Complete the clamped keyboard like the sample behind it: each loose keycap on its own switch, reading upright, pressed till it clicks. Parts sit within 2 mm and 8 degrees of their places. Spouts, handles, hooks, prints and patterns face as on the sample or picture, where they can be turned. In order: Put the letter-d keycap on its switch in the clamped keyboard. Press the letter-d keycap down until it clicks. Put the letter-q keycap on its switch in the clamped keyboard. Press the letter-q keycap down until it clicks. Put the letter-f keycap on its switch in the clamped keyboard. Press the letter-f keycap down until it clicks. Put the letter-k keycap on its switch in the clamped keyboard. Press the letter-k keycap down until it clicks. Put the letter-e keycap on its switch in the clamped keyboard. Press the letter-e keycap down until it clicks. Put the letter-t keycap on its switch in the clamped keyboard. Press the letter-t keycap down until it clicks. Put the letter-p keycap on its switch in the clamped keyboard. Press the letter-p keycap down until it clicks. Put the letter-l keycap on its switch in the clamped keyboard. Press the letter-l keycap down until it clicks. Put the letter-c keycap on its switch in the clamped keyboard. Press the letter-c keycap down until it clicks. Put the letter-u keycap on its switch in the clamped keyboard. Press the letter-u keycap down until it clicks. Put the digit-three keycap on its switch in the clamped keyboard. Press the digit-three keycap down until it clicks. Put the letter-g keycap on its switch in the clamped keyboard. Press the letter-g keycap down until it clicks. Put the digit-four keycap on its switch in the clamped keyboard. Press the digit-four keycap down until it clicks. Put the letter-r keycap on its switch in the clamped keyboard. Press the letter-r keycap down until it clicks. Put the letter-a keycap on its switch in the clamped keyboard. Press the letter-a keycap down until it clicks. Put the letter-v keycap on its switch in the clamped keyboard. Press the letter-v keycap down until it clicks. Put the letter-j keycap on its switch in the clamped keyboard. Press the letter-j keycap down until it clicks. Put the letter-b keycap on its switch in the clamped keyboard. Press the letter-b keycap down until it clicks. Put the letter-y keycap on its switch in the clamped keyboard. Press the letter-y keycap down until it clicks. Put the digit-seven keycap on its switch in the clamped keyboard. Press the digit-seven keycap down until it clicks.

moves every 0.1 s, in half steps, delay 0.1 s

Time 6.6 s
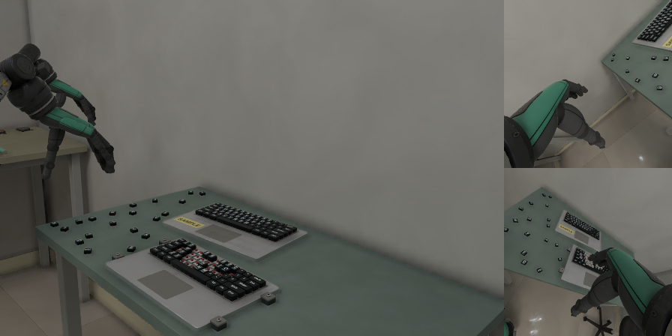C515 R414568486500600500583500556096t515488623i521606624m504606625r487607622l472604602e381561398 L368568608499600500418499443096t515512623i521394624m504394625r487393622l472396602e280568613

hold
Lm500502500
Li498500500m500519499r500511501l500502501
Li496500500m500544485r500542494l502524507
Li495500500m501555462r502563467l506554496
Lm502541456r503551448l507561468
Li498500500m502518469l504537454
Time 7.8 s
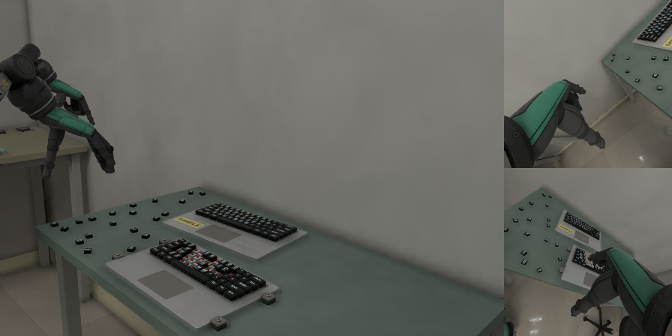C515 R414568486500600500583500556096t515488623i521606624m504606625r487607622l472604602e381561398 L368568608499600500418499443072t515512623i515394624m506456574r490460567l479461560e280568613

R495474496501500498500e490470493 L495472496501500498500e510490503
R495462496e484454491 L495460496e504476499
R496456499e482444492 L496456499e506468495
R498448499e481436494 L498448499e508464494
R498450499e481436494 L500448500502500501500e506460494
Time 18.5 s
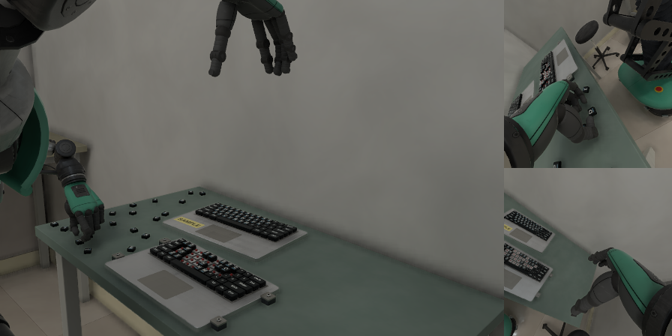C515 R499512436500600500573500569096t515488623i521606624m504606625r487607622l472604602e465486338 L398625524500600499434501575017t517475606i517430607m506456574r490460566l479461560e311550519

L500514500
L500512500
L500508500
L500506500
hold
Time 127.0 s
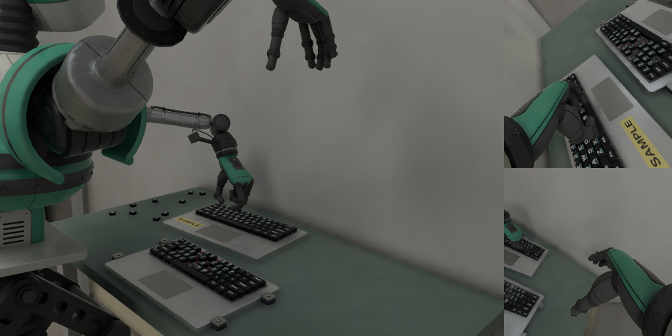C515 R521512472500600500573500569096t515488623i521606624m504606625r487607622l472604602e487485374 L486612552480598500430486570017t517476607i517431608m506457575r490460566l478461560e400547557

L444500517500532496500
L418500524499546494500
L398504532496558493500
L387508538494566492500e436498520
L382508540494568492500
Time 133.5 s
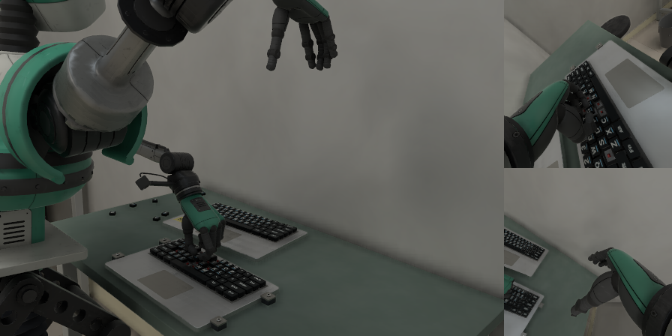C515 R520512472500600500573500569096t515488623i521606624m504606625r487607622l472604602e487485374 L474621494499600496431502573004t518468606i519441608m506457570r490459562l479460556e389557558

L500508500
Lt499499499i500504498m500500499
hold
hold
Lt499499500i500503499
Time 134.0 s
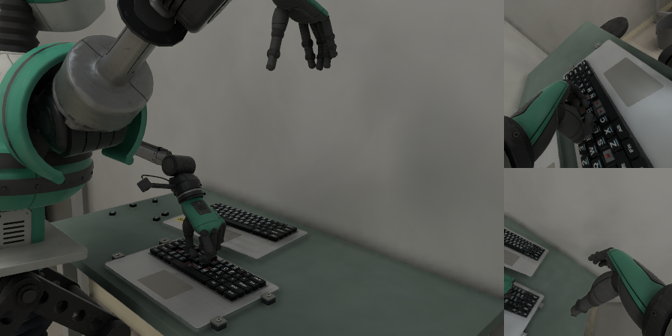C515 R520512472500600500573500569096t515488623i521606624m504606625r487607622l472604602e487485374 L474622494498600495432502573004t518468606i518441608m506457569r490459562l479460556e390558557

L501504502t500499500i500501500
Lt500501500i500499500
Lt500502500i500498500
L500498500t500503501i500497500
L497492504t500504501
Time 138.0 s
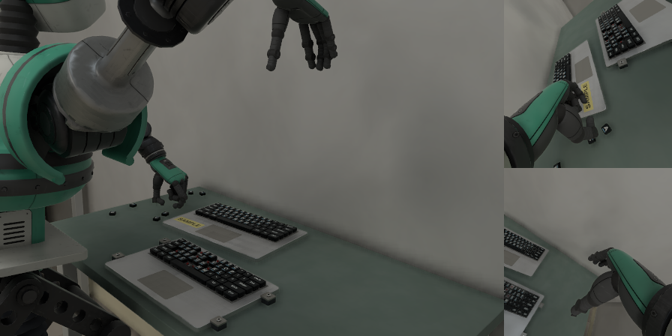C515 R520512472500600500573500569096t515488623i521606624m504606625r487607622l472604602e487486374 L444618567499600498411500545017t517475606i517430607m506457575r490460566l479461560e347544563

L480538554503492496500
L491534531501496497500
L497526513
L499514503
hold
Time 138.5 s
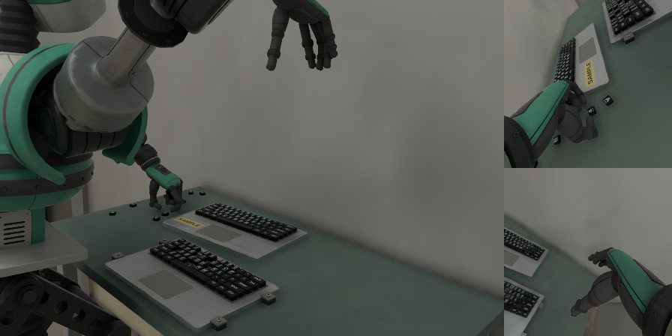C515 R520512472500600500573500569096t515488623i521606624m504606625r487607622l472604602e487486374 L441625575501600499409502542017t517475606i517430607m506457575r490460566l479461560e347547562

hold
L501504497t500498500i500502500
L500508496t500495500i500504500
L501508497t501496500i501504500
Lt501497500i501505500
Li500505500
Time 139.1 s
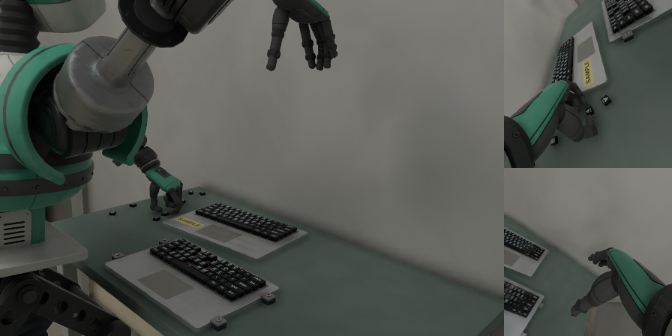C515 R520512472500600500573500569096t515488623i521606624m504606625r487607622l472604602e487486374 L441627575501600499409501542012t517472606i517433607m506457575r490460566l479461560e347547562

L499500498t500498500i500504500
Li500505500
Lt500497500i501505500
Lt500497500i501505500
Lt500497500i501505500
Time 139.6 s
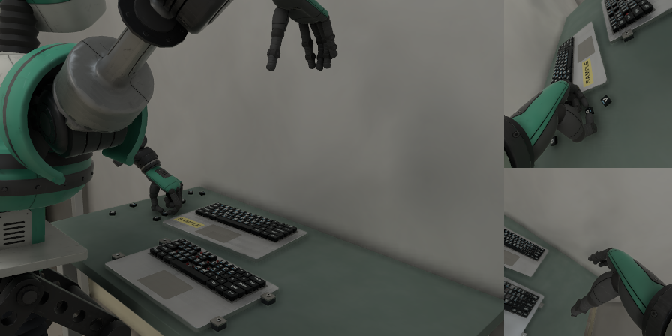C515 R520512472500600500573500569096t515488623i521606624m504606625r487607622l472604602e487486374 L441627575501600499409501542005t518468606i518441608m506457574r490460566l479461560e347547562

L500498500t500500499i500501499r500500499l500500499
L501488497t500499499i500501499m500500498r500499498l500500498
L505472491m500500497r500500497l500500497
L517456467500504500500t500497499i500503499m500500497r500500497
L530448439500510500500t500498499m500500497r500500497l500499498
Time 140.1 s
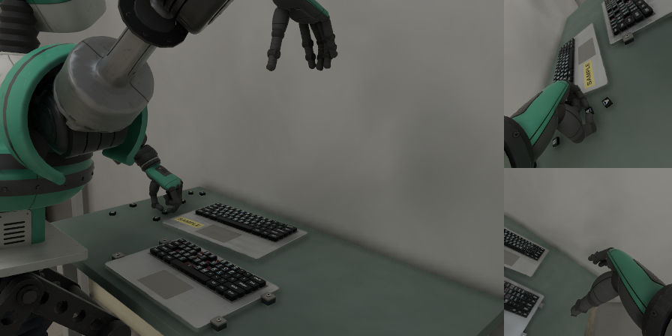C515 R520512472500600500573500569096t515488623i521606624m504606625r487607622l472604602e487486374 L442623573501600499409501542004t518468606i518441608m506457572r490460564l479461558e346546563

L543462410500514500500e521490507
L554480391500518500500
L560492381500520500500
L559498380500518500500
L557500381500518500500e567516505
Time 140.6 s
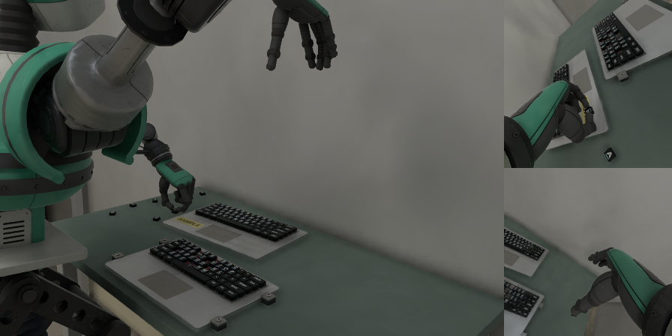C515 R520512472500600500573500569096t515488623i521606624m504606625r487607622l472604602e487485374 L456616546501600499417501556004t518468607i518441608m506457570r490460562l478460556e357547564

L557500381499518498500e579514501
L556500383499518498500e585516496
L554502389500518500500
L545510406500514500500
L535514427499510498500
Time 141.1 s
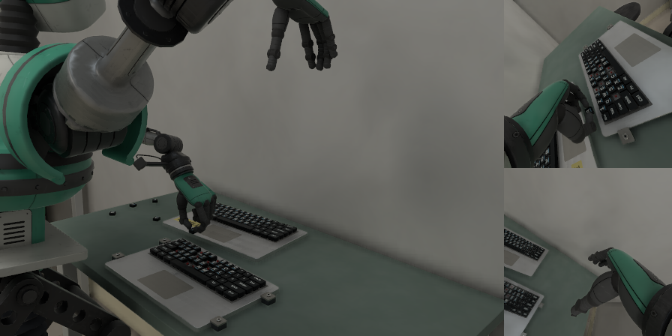C515 R520512472500600500573500569096t515488623i521606624m504606625r487607622l472604602e487485374 L471616515501600499427501569004t518468607i518441608m506457570r490460562l478460556e379552563

L522518454499506498500
L511516477499504498500
L503510492
hold
hold
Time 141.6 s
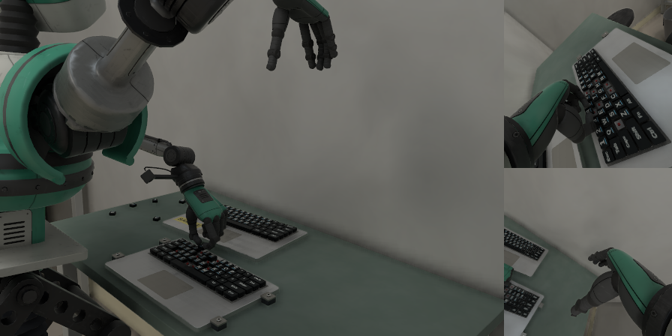C515 R520512472500600500573500569096t515488623i521606624m504606625r487607622l472604602e487485374 L475620506501600499430502572004t518468607i518441608m506457570r490460562l478460556e385555561

hold
L497504499495502504500
L497508499491502509500
L500512500493502508500
L500512500
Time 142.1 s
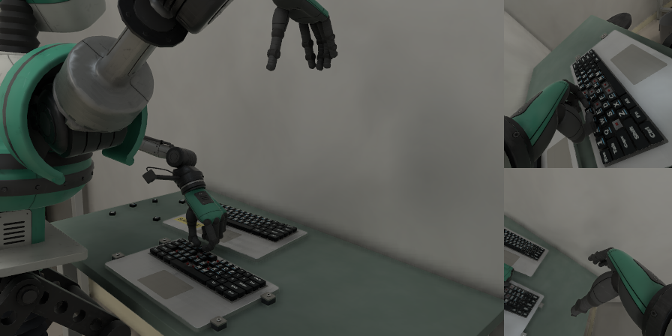C515 R520512472500600500573500569096t515488623i521606624m504606625r487607622l472604602e487485374 L474622506497600494431502572004t518468607i518441608m506457570r490460562l478460556e386556560

L500508500
hold
hold
hold
Li501503499
L500506500t500499500i500501500
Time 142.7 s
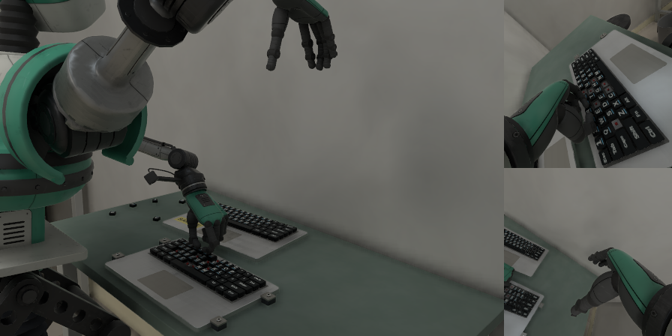C515 R520512472500600500573500569096t515488623i521606624m504606625r487607622l472604602e487485374 L474623506497600494431502573004t518468607i518441608m506457570r490460562l478460556e386556560

Lt500501500i500499500
Lt500502500
L500500500t500503501i500497500
L496492502t500504501i499496500
L490488512504500503500t500507502i499492500m500500501r500500501l500500501
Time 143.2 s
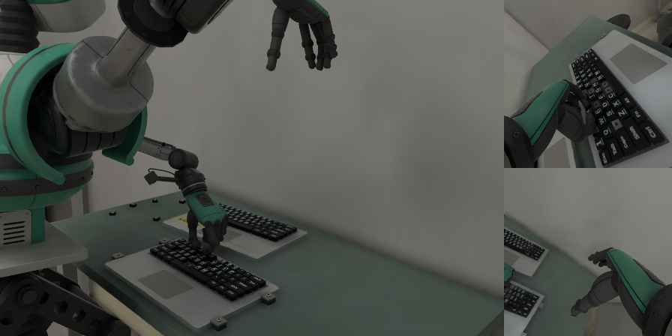C515 R520512472500600500573500569096t515488623i521606624m504606625r487607622l472604602e487485374 L474622506496600494431502573007t518470607i518439608m506457570r490460562l478460556e386556560

L481488520505500506500t499509500i499489500m500500502r500500502e492478511
L477492525506500508500t498512500i498486500m500500503l500501503
L478498524506500508500m500500503r500500502
L487500515t499504499r500500502
Lr500500502l501500501
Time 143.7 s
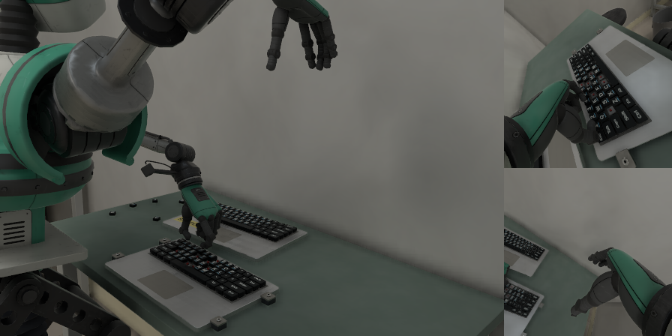C515 R520512472500600500573500569096t515488623i521606624m504606625r487607622l472604602e487485374 L469621512491600499431495572029t516484607i516423608m506457573r490460565l478461559e383552562

L500498500501500502500
L500498500
hold
L500500500501500502500
L497504504501500511500
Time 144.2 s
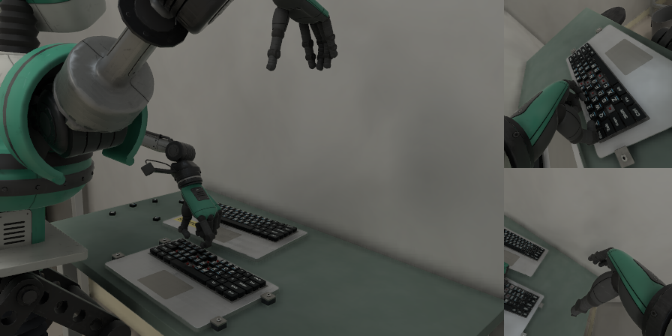C515 R520512472500600500573500569096t515488623i521606624m504606625r487607622l472604602e487485374 L469621512490599500431493572029t516483607i516423608m506457574r490460566l479461560e384552562

L495512504502498521500
L495526504
L497538504501500506500
L494536505
L490532507
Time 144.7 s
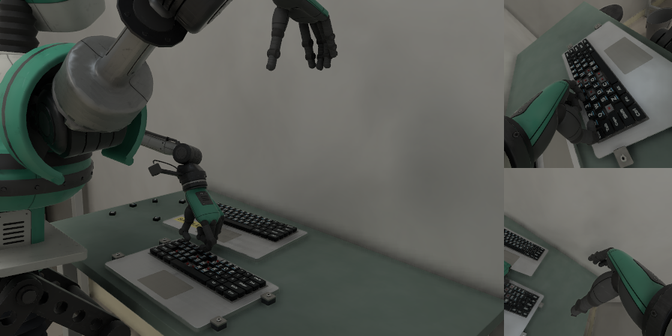C515 R520512472500600500573500569096t515488623i521606624m504606625r487607622l472604602e487485374 L469623512482598499432488572027t516483607i517426603m506457574r490460566l479461560e387553560

Li499496506
Lt500501500i498495507
L490526507t500497500i499498506
L493504504t500495500i499502505
L493482504
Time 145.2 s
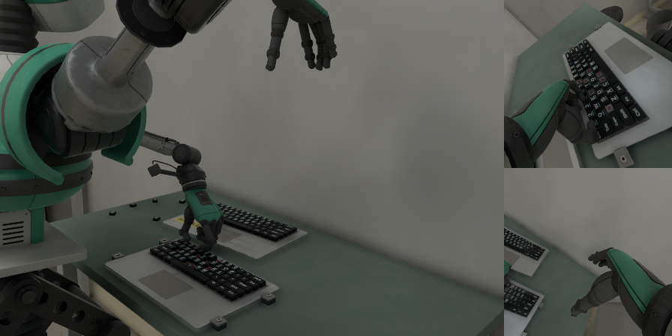C515 R520512472500600500573500569096t515488623i521606624m504606625r487607622l472604602e487486374 L469622512482598499432488572025t516481607i516425606m506457574r490460566l479461560e387553561

L490474507504502505500t501496500i500504502
L483472515503506501500i501504500
L461476535501514497500e461480515
L438482555499522494500i500502500e435480518
L421490575499530494500t500501500e417484516
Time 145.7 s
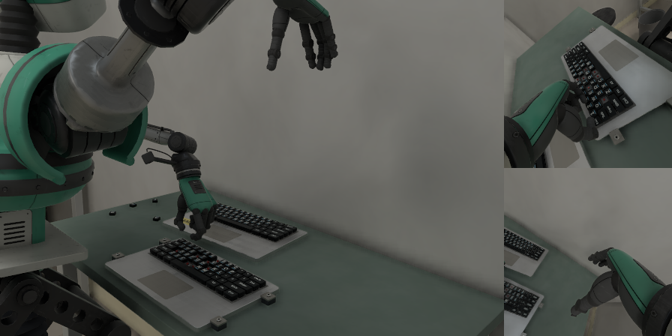C515 R520512472500600500573500569096t515488623i521606624m504606625r487607622l472604602e487485374 L461616520483599502439488578018t517477607i517430608m506457574r490460566l479461560e378548564

L410496584499534494500t500500499i500502499m500500498r500500498l500500498e411488510
L405498589496534493500i500501500m500500501r499500500l500501500e413486505
L404500590495534494500t500498500i500502500m500500499r500500499l500500499e418482500
L405500589496536493500t500499501i500499501m500500501r500500501l500500501
L405500589496536493500i500499500r500500501
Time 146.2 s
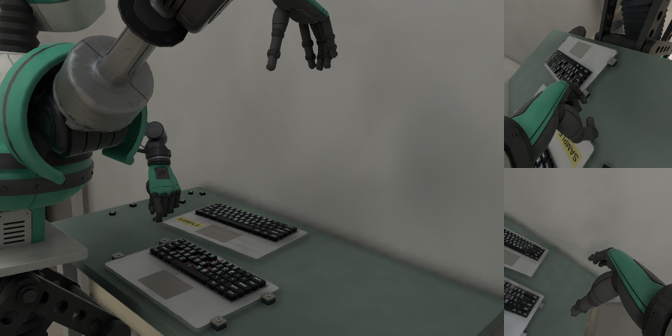C515 R520512472500600500573500569096t515488623i521606624m504606625r487607622l472604602e487485374 L436616543492600504466494594017t517476606i517432608m506457573r490460565l479461559e355544565

L405502589495536494500
L406502591493536495500
L408506590494534496500
L412514583496532495500
L430528566496526497500
